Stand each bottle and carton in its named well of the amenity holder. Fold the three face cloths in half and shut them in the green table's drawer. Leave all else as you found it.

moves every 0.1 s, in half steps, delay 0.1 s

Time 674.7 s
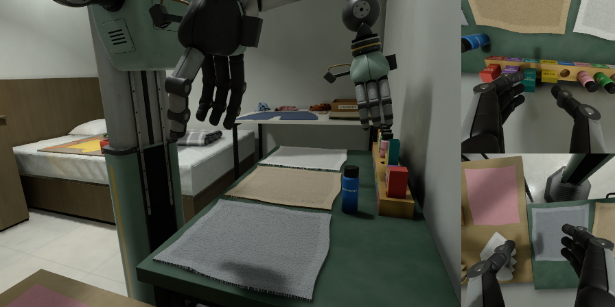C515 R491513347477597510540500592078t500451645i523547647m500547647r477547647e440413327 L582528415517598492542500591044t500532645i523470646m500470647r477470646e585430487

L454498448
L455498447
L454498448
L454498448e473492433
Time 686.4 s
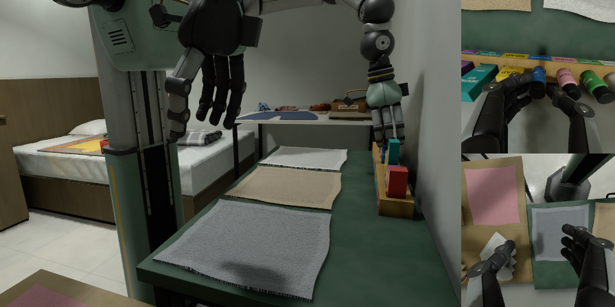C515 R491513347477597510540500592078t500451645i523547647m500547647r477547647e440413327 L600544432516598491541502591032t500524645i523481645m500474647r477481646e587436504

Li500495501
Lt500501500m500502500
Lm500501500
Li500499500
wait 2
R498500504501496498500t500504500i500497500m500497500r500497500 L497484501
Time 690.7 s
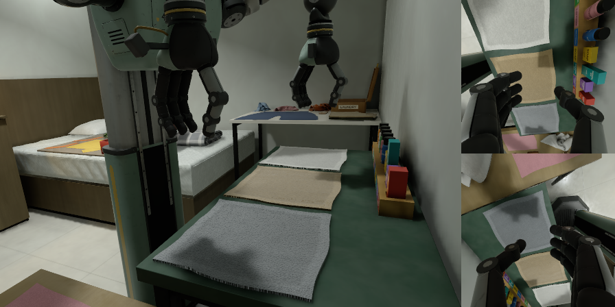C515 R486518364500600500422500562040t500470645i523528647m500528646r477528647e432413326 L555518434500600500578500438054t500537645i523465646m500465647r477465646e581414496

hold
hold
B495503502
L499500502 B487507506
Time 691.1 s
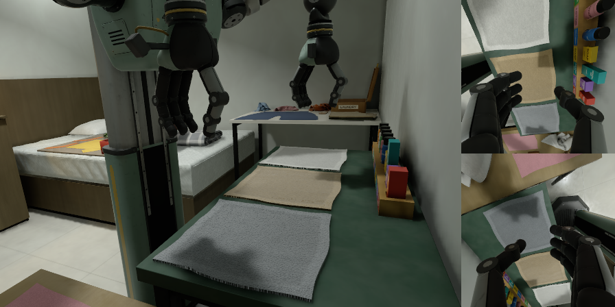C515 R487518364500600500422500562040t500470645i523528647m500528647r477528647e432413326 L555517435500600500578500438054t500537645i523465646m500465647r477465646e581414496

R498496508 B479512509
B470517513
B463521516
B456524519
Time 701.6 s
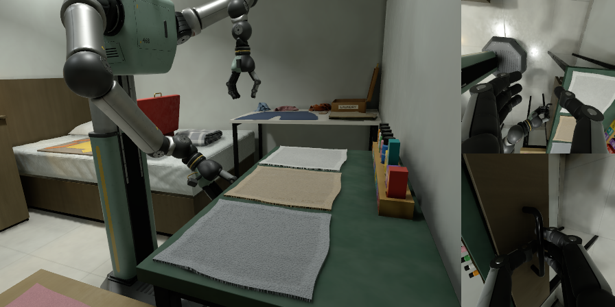C515 R501588455570565469441576526000t500494641i523504646m500506646r477503645e422495418 L514518544500600500591500459054t500537645i523465646m500465647r477465646e524414611

R482494509
R474494512t500513493m500486494r500491496
R468494515i500490496
R463494517
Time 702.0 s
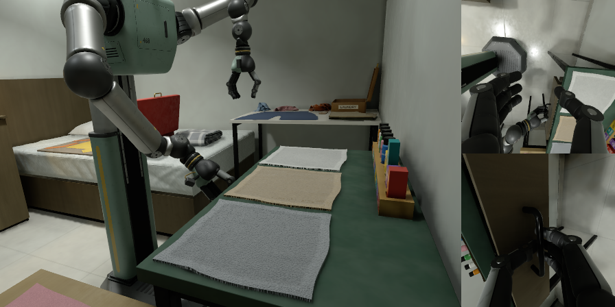C515 R498588456570565470441576526000t500495641i523504646m500506647r477503645e422495418 L514518544500600500591500459054t500537645i523465646m500465647r477465646e524414611

R460494518t500513493
R459494520i500490495
R457494519t500514493
R456494521r500490496
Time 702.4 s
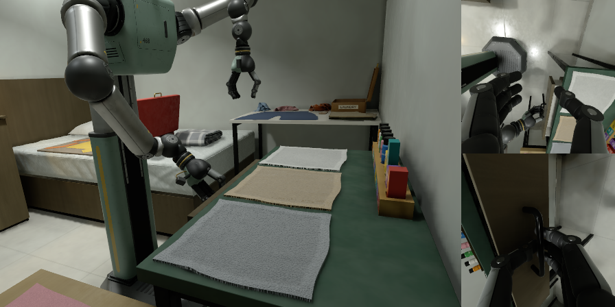C515 R491588459570565469441576526000t500495641i523504646m500506647r477503645e422497420 L514518545500600500591500459054t500537645i523465646m500465647r477465646e524414611

R457494519
R457494519m500485493r500490495
R457494519t500514492i500489495m500484493
R457494519
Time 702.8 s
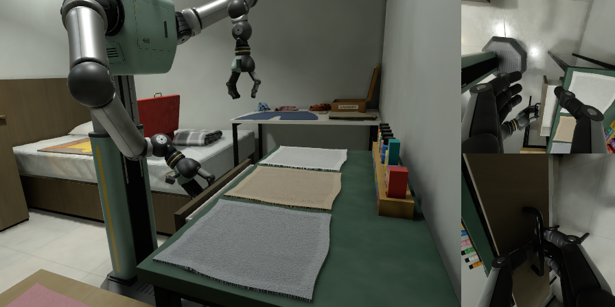C515 R483588463570565470441576526000t500495642i523504646m500506647r477503646e421501422 L514518545500600500591500459054t500537645i523465646m500465647r477465646e524414611

R457494519
R456494521r500490495
R456494521501498498500
R456494521
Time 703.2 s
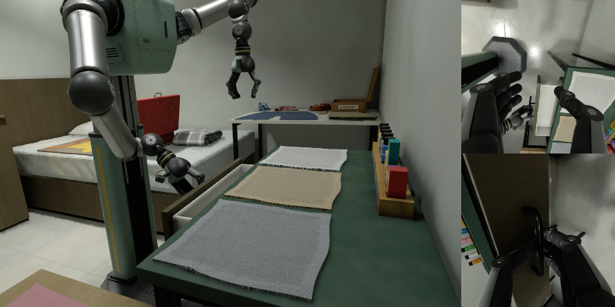C515 R474588466570565469441576526000t500495642i523504646m500506648r477503646e418506426 L514518545500600500591500459054t500537645i523465646m500465647r477465646e524414611

R456494521500500500500
R456492521
R459492520
R465494516
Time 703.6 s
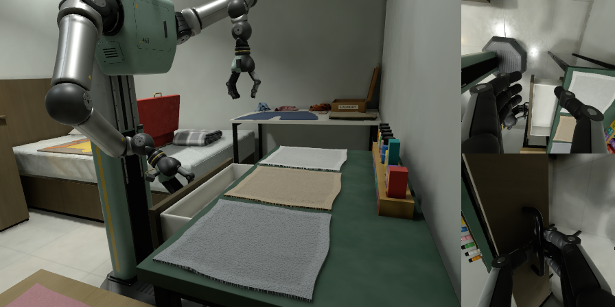C515 R466588470570565470441576526000t500495642i523503646m500506648r477503646e401511428 L514518544500600500591500459054t500537645i523465646m500465647r477465646e524414611

R474494512
R485492508
hold
hold
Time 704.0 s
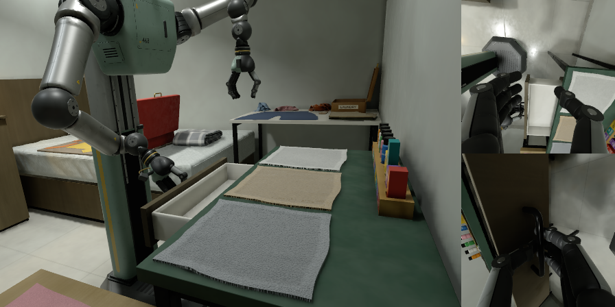C515 R461588472570565470441576526000t500495642i523503646m500506648r477503646e393513430 L514518545500600500591500459054t500537645i523465646m500465647r477465646e524414611

Re486498502
R493494505
R488494505
R486492506e483502503
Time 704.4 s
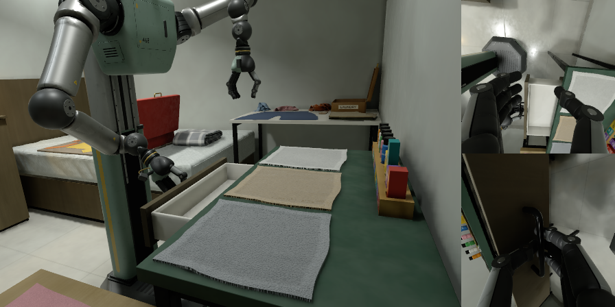C515 R461588472570564469441576526000t500495641i523503646m500506648r477503646e391514431 L514518544500600500591500459054t500537645i523465646m500465647r477465646e524414611

R485492508e478502505
R485494508e482502505
R485494508e485500504
R485492508e485500504
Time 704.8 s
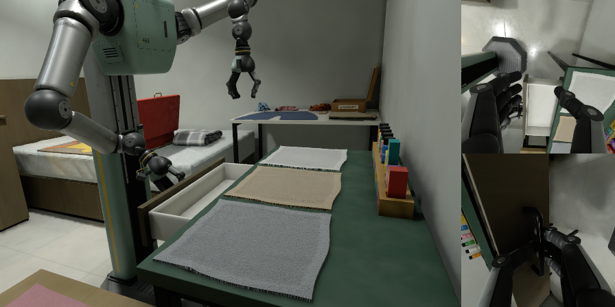C515 R459588473570564470441576526000t500495641i523503646m500506648r477503646e387514432 L514518544500600500591500459054t500537645i523465646m500465647r477465646e524414611

R483492507e485500504
R485494508e483500503
R485494508e482500505
R485492508e480500504
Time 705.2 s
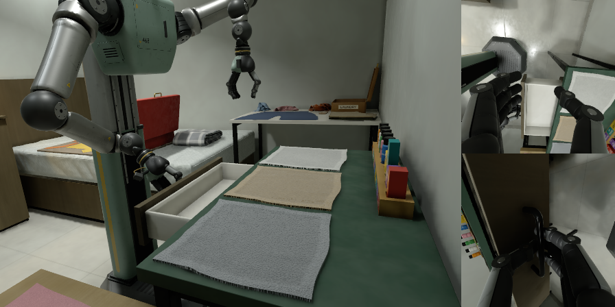C515 R456588474570564470441576526000t500495641i523503646m500506648r477503646e384515433 L514518544500600500591500459054t500537645i523465646m500465647r477465646e524414611

R485492508e479500505
R485494508e479498505
R485492508e479498505
R485492508e480500504
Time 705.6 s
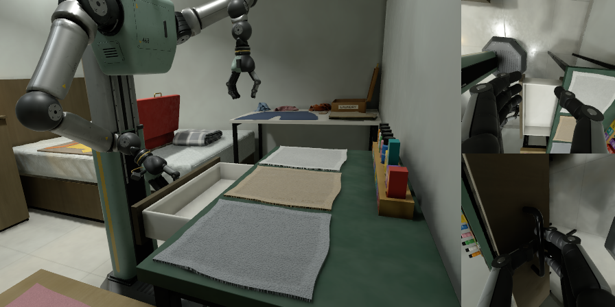C515 R454588475570564469441576526000t500495641i523503646m500506648r477503646e380515435 L514518544500600500591500459054t500537645i523465646m500465647r477465646e524414611

R485494508e480500504
R485492508e479498505
R482492509e479496505
R485494508e482498505
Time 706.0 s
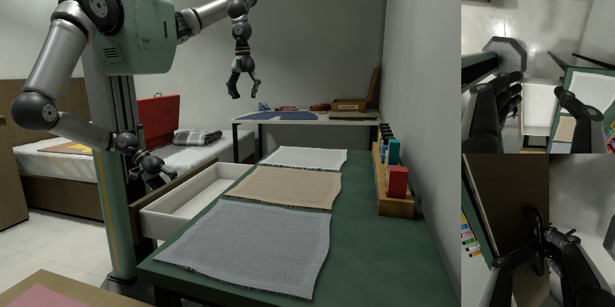C515 R452588476570564469441576526000t500496641i523503646m500506648r477503646e376515436 L514518544500600500591500459054t500537645i523465646m500465647r477465646e524414611

R485494508e481498506
R485492508e479496505
R485492508e479496505
R485494508e481498506
